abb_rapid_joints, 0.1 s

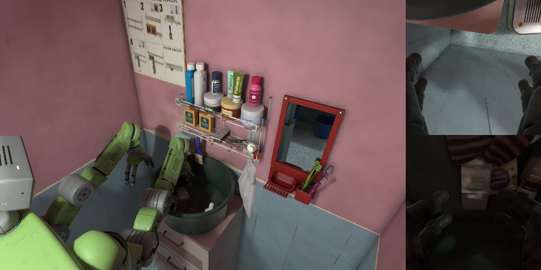R joints -12 57 26 20 46 -128 -87, 690 -68 1109, 0 0 -100, -82 57 0, 61, tips 18 -39 147, 18 39 147, -18 39 146, -18 -39 147. L joints -10 28 84 4 117 152 122, 595 109 1202, 1 -1 -100, -100 8 -1, 126, tips 18 74 147, 18 -74 147, -18 -74 147, -18 74 147. Torso joints 823. Base. Camera -88 -542 2055, 75 34 -57, 41 -91 -1
T_ROB_R: MoveAbsJ [-12.0,56.9,25.8,20.0,45.9,-128.3,-87.1], vmax, fine, tool0;
T_ROB_R: g_MoveTo 61.3;
T_ROB_R: Set_thumb [18.2,-38.5,147.0];
T_ROB_R: Set_index [18.4,38.8,146.6];
T_ROB_R: Set_middle [-18.4,39.0,146.4];
T_ROB_R: Set_ring [-18.4,-38.8,146.7];
T_ROB_L: MoveAbsJ [-9.5,28.4,83.5,3.5,117.2,152.1,121.6], vmax, fine, tool0;
T_ROB_L: g_MoveTo 126.1;
T_ROB_L: Set_thumb [18.4,74.0,146.6];
T_ROB_L: Set_index [18.4,-74.1,146.5];
T_ROB_L: Set_middle [-18.4,-74.1,146.5];
T_ROB_L: Set_ring [-18.4,74.1,146.5];
Set_torso [822.6];
Set_base [0.0,0.0,0.0];

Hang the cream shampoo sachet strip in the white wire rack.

T_ROB_R: MoveAbsJ [-12.0,56.5,25.4,20.4,45.6,-127.7,-87.4], vmax, fine, tool0;
T_ROB_R: g_MoveTo 61.6;
T_ROB_R: Set_thumb [18.2,-38.7,147.0];
T_ROB_R: Set_index [18.4,39.0,146.7];
T_ROB_R: Set_middle [-18.4,39.1,146.3];
T_ROB_R: Set_ring [-18.4,-39.1,146.8];
T_ROB_L: MoveAbsJ [-9.5,28.5,83.5,3.5,117.2,152.1,121.6], vmax, fine, tool0;
